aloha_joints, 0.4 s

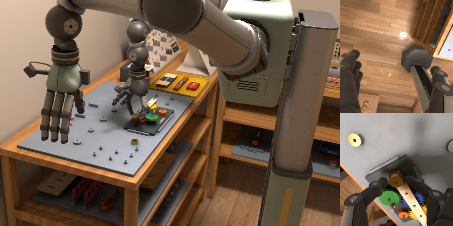R joints 102 37 -126 116 -60 -4 -162, 442 -191 79, 0 0 -100, 85 -53 0, 31, tips 0 -26 145, 23 102 129, 0 23 147, -23 98 133. L joints 151 59 -142 114 -83 26 -137, 447 392 326, 0 0 -100, 0 -100 0, 126, tips 0 76 145, 23 -74 147, 0 -74 147, -23 -74 147. Torso joints 795. Base. Camera 48 1259 806, 16 -89 -43, -98 -21 6
[2.636, 1.029, -2.486, 1.989, -1.441, 0.456, -2.390, 1.00, 0.000, 0.076, 0.145, 0.023, -0.074, 0.147, 0.000, -0.074, 0.147, -0.023, -0.074, 0.147, 1.778, 0.642, -2.195, 2.030, -1.048, -0.064, -2.829, 0.25, 0.000, -0.026, 0.145, 0.023, 0.102, 0.129, 0.000, 0.023, 0.147, -0.023, 0.098, 0.133, 0.795, 0.000, 0.000, 0.000]

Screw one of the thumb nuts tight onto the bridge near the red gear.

[2.636, 1.030, -2.486, 1.989, -1.441, 0.455, -2.390, 1.00, 0.000, 0.076, 0.145, 0.023, -0.074, 0.147, 0.000, -0.074, 0.147, -0.023, -0.074, 0.147, 1.778, 0.648, -2.195, 2.034, -1.044, -0.069, -2.833, 0.20, 0.000, -0.021, 0.145, 0.023, 0.102, 0.129, 0.000, 0.019, 0.147, -0.023, 0.102, 0.129, 0.795, 0.000, 0.000, 0.000]
